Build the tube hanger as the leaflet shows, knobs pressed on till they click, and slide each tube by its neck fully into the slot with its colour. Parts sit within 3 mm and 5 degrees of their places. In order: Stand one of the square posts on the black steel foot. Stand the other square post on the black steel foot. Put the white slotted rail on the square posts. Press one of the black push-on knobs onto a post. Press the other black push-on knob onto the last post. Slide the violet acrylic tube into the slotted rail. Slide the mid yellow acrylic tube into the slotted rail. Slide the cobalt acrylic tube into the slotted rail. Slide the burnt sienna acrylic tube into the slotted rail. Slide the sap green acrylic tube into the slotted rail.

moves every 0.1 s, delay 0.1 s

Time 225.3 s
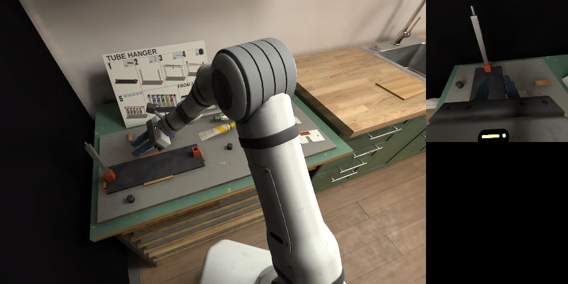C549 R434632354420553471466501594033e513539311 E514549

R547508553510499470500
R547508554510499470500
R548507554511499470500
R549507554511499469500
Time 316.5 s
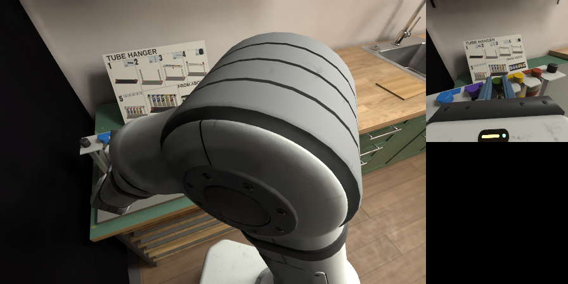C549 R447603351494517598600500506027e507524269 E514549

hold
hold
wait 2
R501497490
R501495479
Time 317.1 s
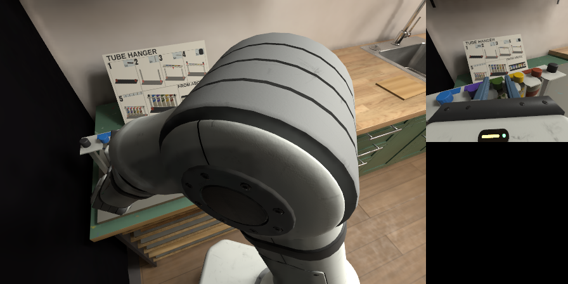C549 R447603351494517598600500506034e507523268 E514549

R501493471
R503493468500499500500
R508491463
R515487456500500500500
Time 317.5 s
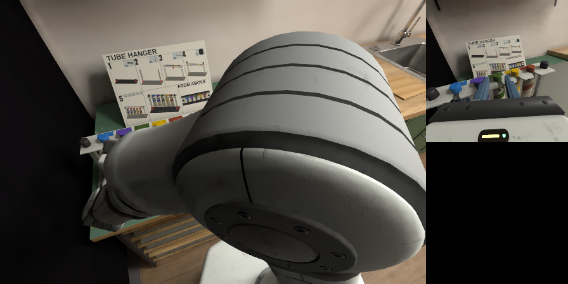C549 R448601339493517598600500507034e512521262 E514549

R518486454
R517487457500501500500
R514490467
R510493478
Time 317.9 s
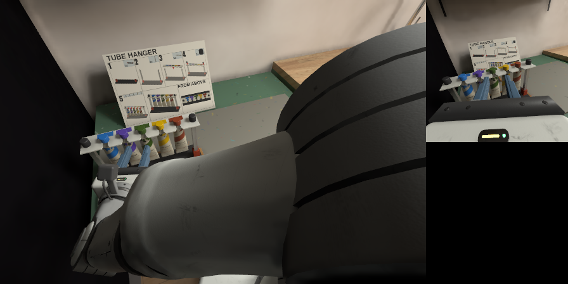C549 R454595321494516598600500507034e522517255 E514549

R505497490
hold
hold
hold
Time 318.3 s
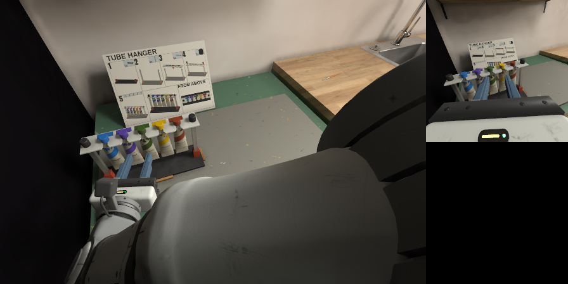C549 R456594317494516598600500506034e524517255 E514549

hold
hold
hold
hold
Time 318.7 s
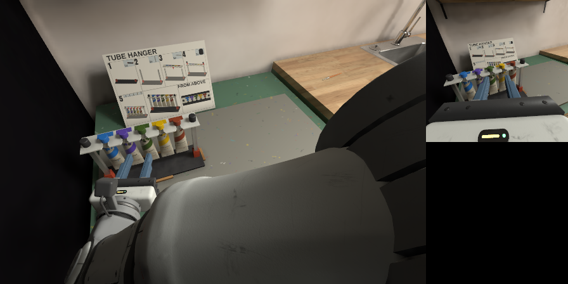C549 R456594317494516598600500506034e524517255 E514549

hold
hold
hold
hold
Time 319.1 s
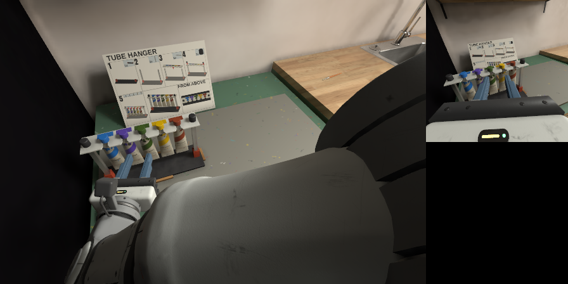C549 R456594317494517598600500506034e524517255 E514549

done
